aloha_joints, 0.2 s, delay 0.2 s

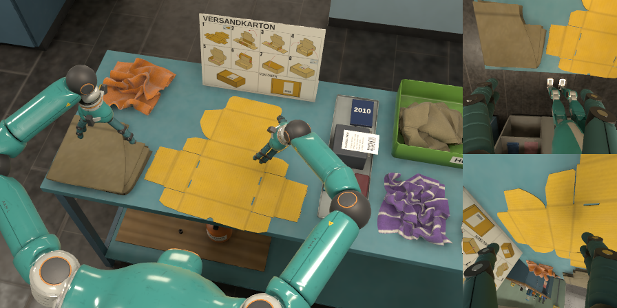R joints 93 51 -90 71 -76 41 48, 664 -131 936, 41 39 -83, -91 28 -32, 126, tips 0 -75 146, 12 74 147, -12 74 147. L joints 94 74 -57 95 -77 108 -45, 463 294 1125, 0 0 -100, 0 -100 0, 126, tips 0 75 145, 12 -74 147, -12 -74 147. Torso joints 477. Base. Camera -241 -281 2287, 52 16 -84, 22 -97 -5
[1.643, 1.293, -0.986, 1.654, -1.343, 1.883, -0.782, 1.00, 0.000, 0.075, 0.145, 0.012, -0.074, 0.147, -0.012, -0.074, 0.147, 1.630, 0.886, -1.570, 1.245, -1.322, 0.708, 0.836, 1.00, 0.000, -0.075, 0.146, 0.012, 0.074, 0.147, -0.012, 0.074, 0.147, 0.477, 0.000, 0.000, 0.000]

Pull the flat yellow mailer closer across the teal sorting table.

[1.642, 1.293, -0.987, 1.653, -1.343, 1.882, -0.782, 1.00, 0.000, 0.075, 0.145, 0.012, -0.074, 0.147, -0.012, -0.074, 0.147, 1.635, 0.856, -1.579, 1.186, -1.569, 0.926, 0.857, 1.00, 0.000, -0.075, 0.146, 0.012, 0.074, 0.147, -0.012, 0.074, 0.147, 0.478, 0.000, 0.000, 0.000]
